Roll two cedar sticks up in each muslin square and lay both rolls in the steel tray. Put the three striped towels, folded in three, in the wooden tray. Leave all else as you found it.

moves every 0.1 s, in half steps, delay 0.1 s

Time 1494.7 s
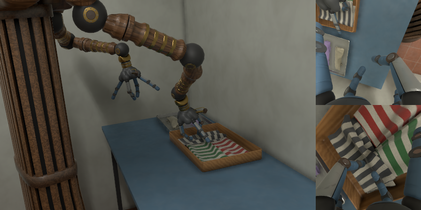C515 R538669689528595515414532459033t500474679i646500658m500526678r354500657e529543593 L456611717518598500473505404032t500526679i646500657m500474679r354500657e353524766

hold
hold
L498498499
R501500498
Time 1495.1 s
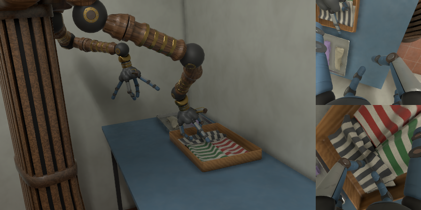C515 R538669690528595515414532459033t500474679i646500658m500526678r354500657e529543593 L456611717518598500473505404032t500526679i646500657m500474679r354500657e353524766

hold
hold
hold
R502500497
R506502499
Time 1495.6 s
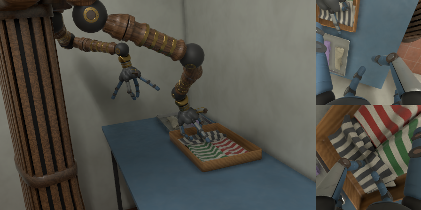C515 R538669690528595515414532459033t500474679i646500658m500526678r354500657e528543593 L456611717518598500473505404032t500526679i646500657m500474679r354500657e353524766

R512506501
R517506500
R519504501
R519500501
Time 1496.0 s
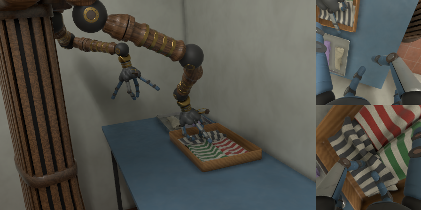C515 R542671690528595515414531459033t500474679i646500658m500526678r354500657e528544594 L456611717518598500473505404032t500526679i646500657m500474679r354500657e353524766

R518498502e497496515
R519498504
R519498504
R518498502
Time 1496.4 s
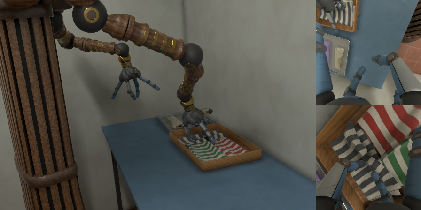C515 R546671692528595515414532459033t500474679i646500658m500526678r354500657e528543596 L456611717518598500473505404032t500526679i646500657m500474679r354500657e353524766

R518498502
R518498502
R521498502
R519500501
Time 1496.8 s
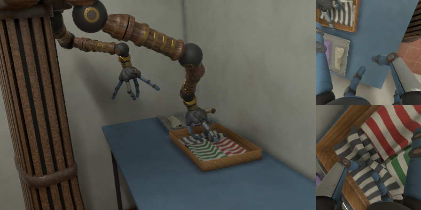C515 R551671693528595515414532459033t500474679i646500658m500526678r354500657e527543597 L456611717518598500473505404032t500526679i646500657m500474679r354500657e353524766

R519500501
R518498502
R519498504
R518498502
